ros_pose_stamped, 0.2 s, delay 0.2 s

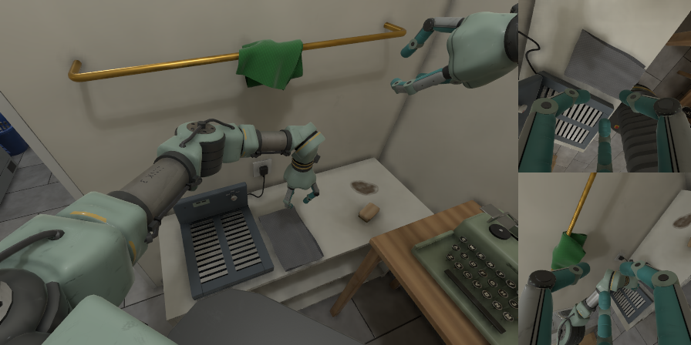R 606 -30 1297, 58 58 -57, -40 -41 -82, 47, tips 0 -31 147, 27 16 147, -27 16 146. L 605 134 855, 0 0 -100, 25 -97 0, 46, tips 0 31 146, 27 -15 146, -27 -15 146. Head 25 45. Camera 102 33 1478, 64 30 -71, 42 -91 0
right_pose: {position: {x: 0.6065, y: -0.0295, z: 1.2975}, orientation: {x: -0.821, y: 0.336, z: -0.177, w: 0.427}}
right_gripper: {position: 0.0467}
right_thumb: {thumb_x: 0.0000, thumb_y: -0.0311, thumb_z: 0.1465}
right_index: {index_x: 0.0275, index_y: 0.0159, index_z: 0.1466}
right_middle: {middle_x: -0.0270, middle_y: 0.0157, middle_z: 0.1464}
left_pose: {position: {x: 0.6048, y: 0.1344, z: 0.8546}, orientation: {x: -0.992, y: -0.128, z: 0.000, w: 0.002}}
left_gripper: {position: 0.0460}
left_thumb: {thumb_x: 0.0000, thumb_y: 0.0311, thumb_z: 0.1464}
left_index: {index_x: 0.0268, index_y: -0.0154, index_z: 0.1464}
left_middle: {middle_x: -0.0268, middle_y: -0.0154, middle_z: 0.1464}
head: {pan: 0.430, tilt: 0.784}

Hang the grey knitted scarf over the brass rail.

right_pose: {position: {x: 0.6059, y: -0.0289, z: 1.2541}, orientation: {x: -0.821, y: 0.336, z: -0.177, w: 0.427}}
right_thumb: {thumb_x: 0.0000, thumb_y: -0.0310, thumb_z: 0.1466}
right_index: {index_x: 0.0280, index_y: 0.0164, index_z: 0.1469}
right_middle: {middle_x: -0.0267, middle_y: 0.0157, middle_z: 0.1464}
left_pose: {position: {x: 0.6048, y: 0.1344, z: 0.8107}, orientation: {x: -0.992, y: -0.128, z: -0.001, w: 0.002}}
left_gripper: {position: 0.0459}
left_thumb: {thumb_x: 0.0000, thumb_y: 0.0313, thumb_z: 0.1462}
left_index: {index_x: 0.0271, index_y: -0.0156, index_z: 0.1465}
left_middle: {middle_x: -0.0271, middle_y: -0.0156, middle_z: 0.1465}
